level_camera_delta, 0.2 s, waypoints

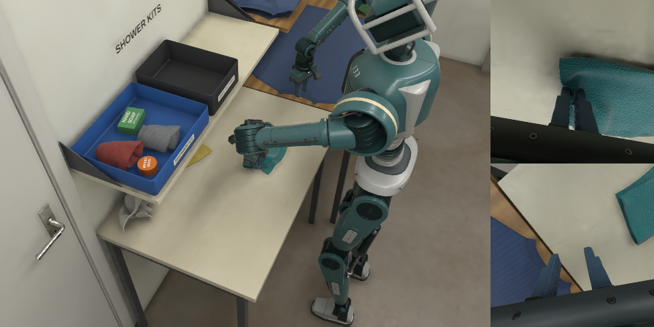R 211 1352 1546, 0 100 -2, -70 -2 -71, 34. L 29 1457 1255, 4 100 8, 42 -9 90, 8. Base. Camera 2255, -1 76 65, 100 1 0

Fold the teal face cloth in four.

R500500502500501501500 L500500501499500500499 B500500500
